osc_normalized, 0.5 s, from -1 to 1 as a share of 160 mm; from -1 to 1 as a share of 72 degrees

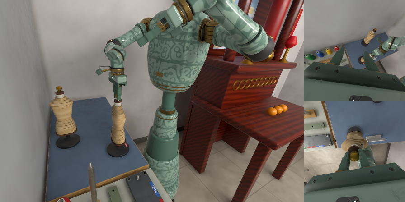R 454 -11 1157, 0 0 -100, -20 -98 0, 27. L 537 245 1453, 48 -59 -64, -77 -63 1, 58. Base. Camera 888 606 1485, -69 -60 -42, -68 73 8

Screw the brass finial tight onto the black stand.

[-0.003, 0.003, 0.004, -0.003, -0.002, -0.415, 1.00, 0.000, 0.000, 0.000, 0.000, 0.000, 0.000, -0.06, 0.000, 0.000, 0.000]
